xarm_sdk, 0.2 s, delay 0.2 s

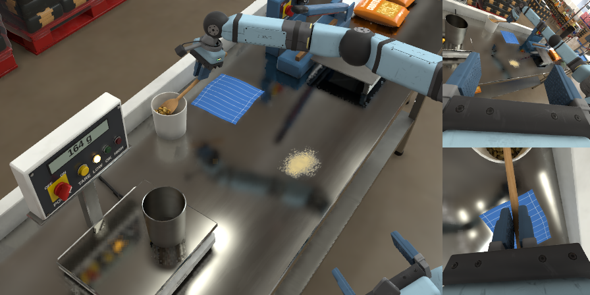R 664 -816 1067, 27 3 -96, 53 -84 12, 11. L 522 47 1375, 21 -97 -13, -89 -24 39, 94. Camera 818 390 2040, -12 -67 -73, -99 16 2
right.set_servo_cartesian([664.5, -815.6, 1067.3, 172.9, -14.1, 33.9])
right.set_gripper_position(96)
left.set_servo_cartesian([521.6, 47.5, 1374.6, 108.9, -65.6, -5.3])
left.set_gripper_position(850)

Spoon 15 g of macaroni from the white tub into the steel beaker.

right.set_servo_cartesian([634.9, -824.8, 1049.3, 174.9, -30.5, 30.0])
right.set_gripper_position(0)
left.set_servo_cartesian([521.5, 47.3, 1374.7, 108.9, -65.7, -5.4])
